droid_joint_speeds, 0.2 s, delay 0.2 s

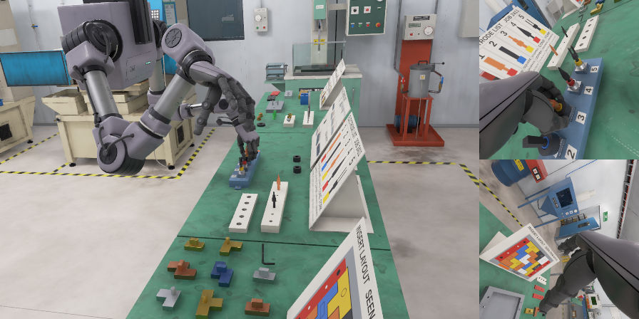R joints 25 32 122 -7 -104 -1, 482 -505 443, 2 -57 -82, 96 -23 19, 96, tips 15 -12 123, 26 105 124, 5 106 125, -16 106 122, -40 102 103. L joints -15 18 115 39 -69 -37, 370 272 64, -1 0 -100, -74 67 1, 29, tips 15 -27 124, 23 -73 125, 5 -70 125, -11 -40 63, -27 -38 56. Torso joints 613. Base. Camera 670 -1210 666, -20 90 -38, 98 19 -6

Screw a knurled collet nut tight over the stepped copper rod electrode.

[0.00, -0.02, 0.00, -0.01, 0.00, -0.01, 0.00, 0.000, 0.000, 0.000, 0.000, 0.000, 0.000, 0.000, 0.000, 0.000, 0.000, 0.000, 0.000, 0.000, 0.000, 0.000, -0.06, -0.63, -0.09, -1.40, 0.22, 1.34, 0.73, 0.000, -0.024, 0.000, 0.001, 0.024, 0.000, 0.000, 0.029, 0.000, 0.000, 0.000, 0.016, 0.000, 0.000, 0.015, 0.000, 0.000, 0.000, 0.00]
